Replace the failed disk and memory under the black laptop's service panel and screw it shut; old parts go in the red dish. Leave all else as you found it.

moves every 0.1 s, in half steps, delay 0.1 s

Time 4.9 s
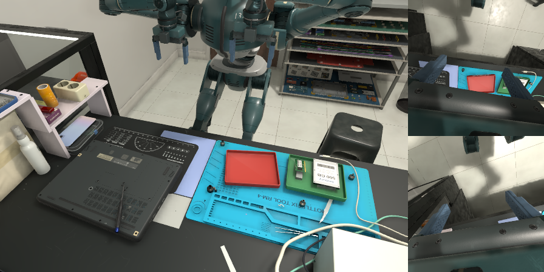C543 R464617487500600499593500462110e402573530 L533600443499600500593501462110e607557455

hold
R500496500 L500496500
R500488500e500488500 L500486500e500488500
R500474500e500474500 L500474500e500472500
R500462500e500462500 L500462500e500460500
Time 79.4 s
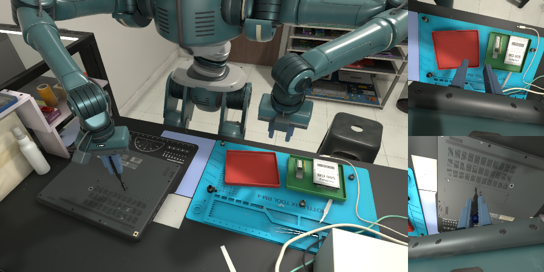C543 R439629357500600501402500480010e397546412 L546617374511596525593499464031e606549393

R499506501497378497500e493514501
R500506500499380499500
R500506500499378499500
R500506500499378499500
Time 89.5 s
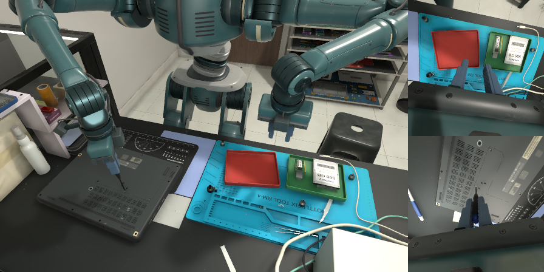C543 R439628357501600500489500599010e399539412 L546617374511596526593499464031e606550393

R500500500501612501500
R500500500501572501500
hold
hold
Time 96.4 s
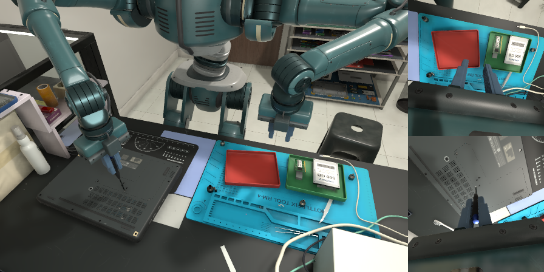C543 R439629357501600500561499580010e402536411 L546617374511596526593499464031e606549393

R500508500500406500500
R500508500499384499500
R500508500500380497500
R500508500500378497500
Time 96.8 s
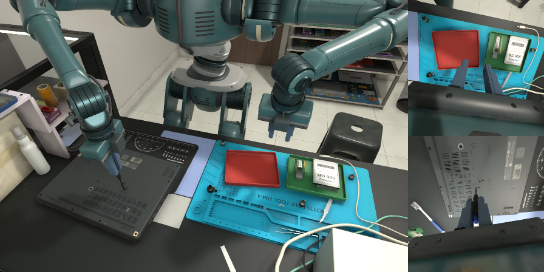C543 R439629357500600500510500599010e400539411 L546617374511596525593499464031e606549393

R500508500499378499500
R499508501499378499500
R500508500499378499500e491516502
R500508500500378497500e494512503
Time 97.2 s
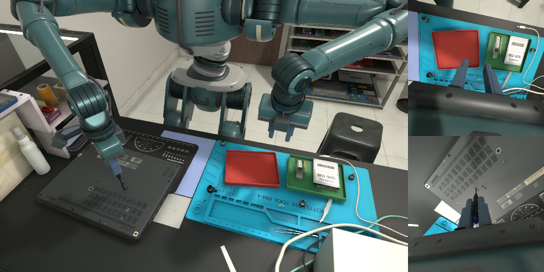C543 R439629357500600500429500571010e398543412 L546617374511596525593499464031e606549393

R500508500500378497500
R499508501499378499500
R499508501499378499500
R499508501500378497500
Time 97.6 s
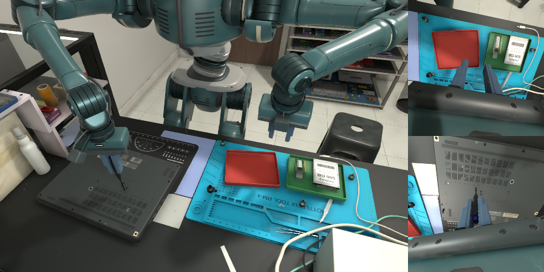C543 R439629357500600500402500479010e396546412 L546617374511596525593499464031e606550393

R500508500500378497500
R500508500499378499500
R500508500499376499500e496512501
R499508501499378499500e496508501
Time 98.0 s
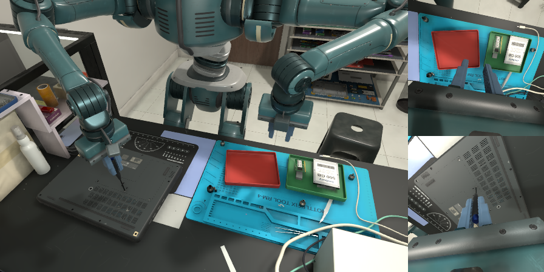C543 R439629357500600500455500411010e395549412 L546617374511596525593499464031e606550393

R499508501500378497500e496512501
R499508501500378497500e494514503
R499508501499380499500e496512501
R499508501499378499500e499512499
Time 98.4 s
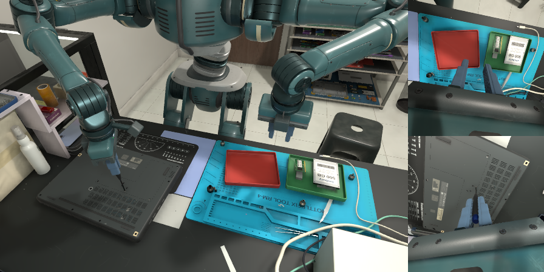C543 R439629357500600500540500408010e394551413 L546617374511596526593499464031e606549393

R499508501499376499500e497514500
R500508500500378500500e497510503
R500506500500378500500e499508501
R499506501501378499500
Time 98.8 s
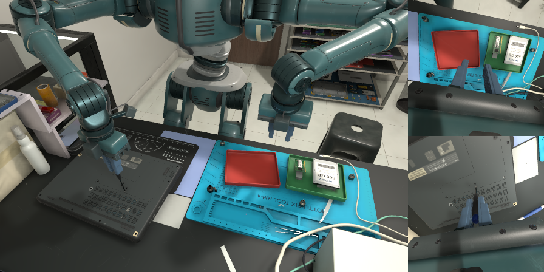C543 R439629357500600500596500473010e393552413 L546617374511596525593499464031e606550393

R497506500500386497500
R499504501499428499500
R499502501500472500500
R496502501
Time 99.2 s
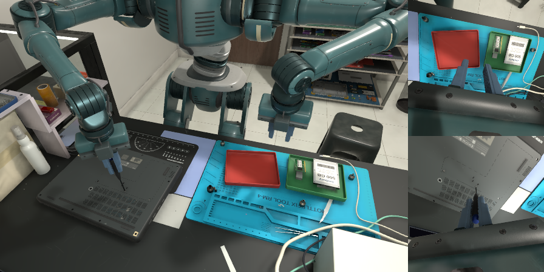C543 R439629357501600500594499535010e393554413 L546617374511596525593499464031e606549393

R494500503
R493500504
R494498503
R493496501
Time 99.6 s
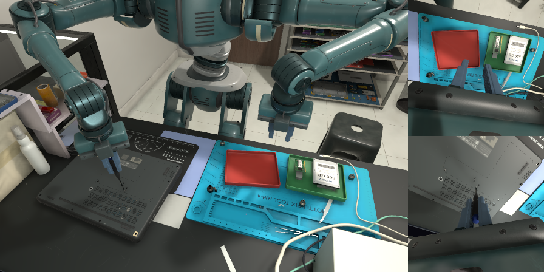C543 R438629357501600500593499538010e392554414 L546617374511596526593499464031e606549393

R491494502500508503500
R494490503501550501500
R496488501501594501500
R496490501501616501500e500480503
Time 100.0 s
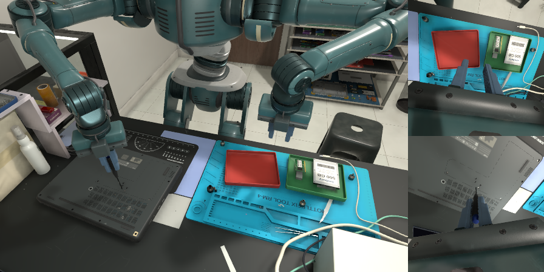C543 R437627358501600501599499514010e391552415 L546617374511596526593499464031e606549393

R494490503501620501500
R491490502501620501500
R488490505501620501500
R487492506501620501500
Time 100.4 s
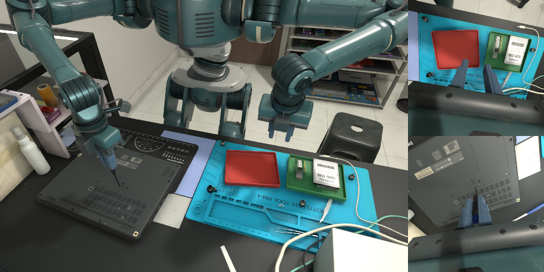C543 R435625358500600501574500433010e390549416 L546617374511596526593499464031e606550394

R484492506501622501500
R481494506501622501500
R480498507500620503500e491484508
R480500507500622503500e491480511
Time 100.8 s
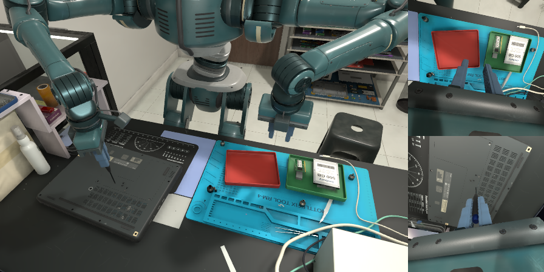C543 R432624360500600501505501400010e389547417 L546617374511596526593499464031e606550394

R478500509500622500500e489480512
R478500509500622500500
R477498510501620501500
R478500509501620501500
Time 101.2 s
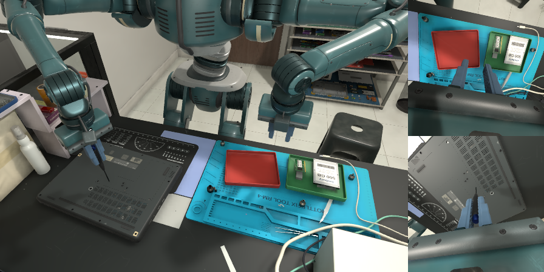C543 R427624362500600500419500442010e386542420 L546617374511596526593499464031e606549393

R478502509501620501500
R478500509501620501500
R480500507501620501500e497482508
R480500507501622501500e501480504
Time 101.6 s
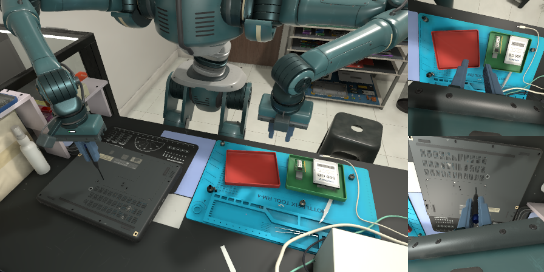C543 R422624363501600500403500526010e384540422 L546617374511596526593499464031e606550393

R483500508501620501500e500482506
R485500508501622501500
R487502506501620501500e493502507
R490502504501622501500
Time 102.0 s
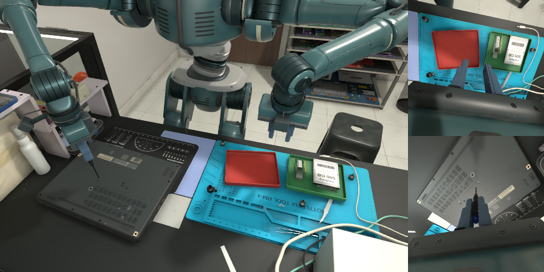C543 R419624365500600500449500586010e384537423 L546617374511596526593499464031e606549393

R490502504501622501500
R494500503501620501500
R497500503501612501500
R499500501501572501500
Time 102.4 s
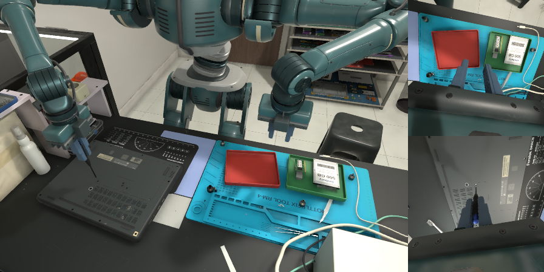C543 R417624366500600500535499594010e384536424 L546617374511596526593499464031e606550393

R500500500500528500500
hold
hold
R500516500
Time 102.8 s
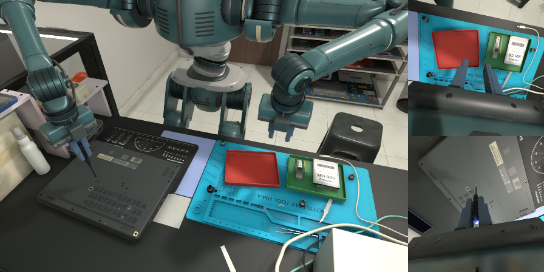C543 R417624366500600500563500578010e384535424 L546617374511596526593499464031e606550393

R500530500
R500532500
R499522499500492500500
R500510500500452500500
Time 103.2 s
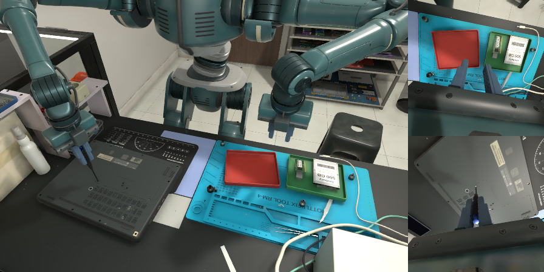C543 R417629366500600501563499578010e385537423 L546617374511596526593499464031e606550393

R500508500499406499500
R499508501500384497500e481532509
R499508501499380499500e483532508
R499508501499380499500
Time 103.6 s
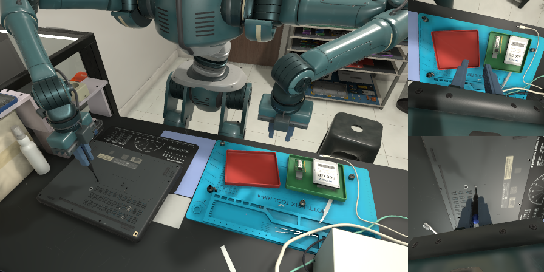C543 R417630366500600501501499600010e382542424 L546617374511596525593499464031e606549393

R500508500499380499500
R499508499500378497500
R497508500499378499500
R499508501499380499500
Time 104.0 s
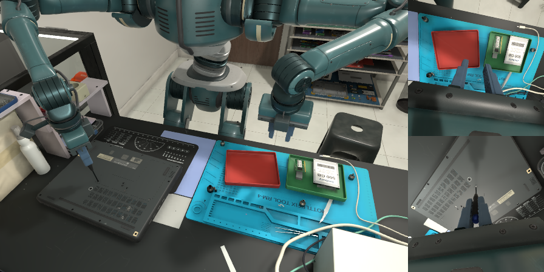C543 R417630366500600501424499565010e381546425 L546617374511596525593499464031e606549393

R500508500499378499500e496508504
R500508500499378499500e497506503
R499508499499380499500e496508504
R497508500499380499500e494510505
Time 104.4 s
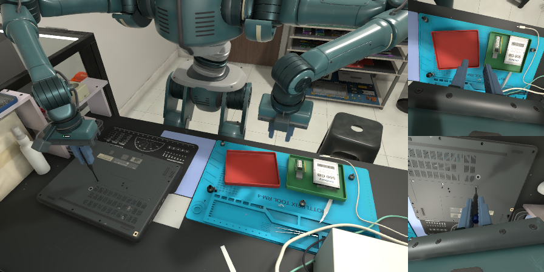C543 R417630366500600501401500483010e380547425 L546617374511596525593499464031e606550393

R497508500499380499500e494510505
R499508501499380499500e494510505
R499508499499380499500e494510505
R499508499499378499500e496510504
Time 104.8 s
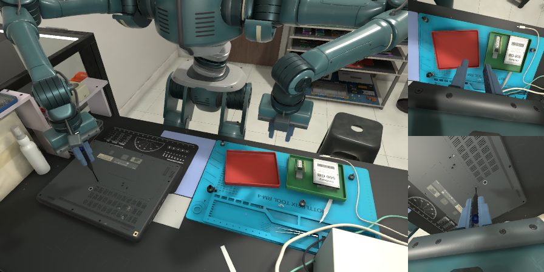C543 R417630366500600501440500420010e379548425 L546617374511596525593499464031e606550393

R499508499499378499500e496510504
R500508500499378499500e496510504
R499508501499380499500e496508504
R499508501499378499500e496508504
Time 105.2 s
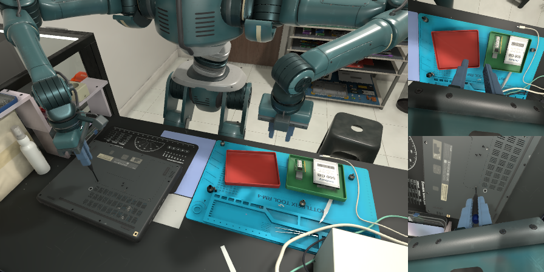C543 R417629366500600501523501403010e379550426 L546617374511596525593499464031e606550393

R497508500500378497500e497508503
R499508499500378497500
R500508500499380499500
R500508500499380499500
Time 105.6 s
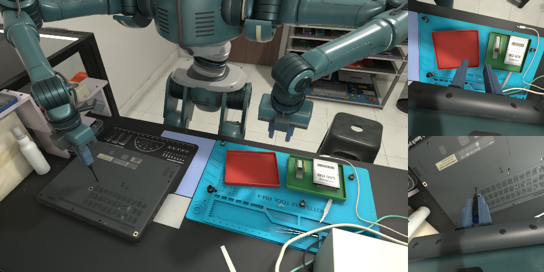C543 R417629366501600501590500456010e378551426 L546617374511596525593499464031e606550393

R499508501499388499500
R499508501499428499500
hold
R500508500500494500500
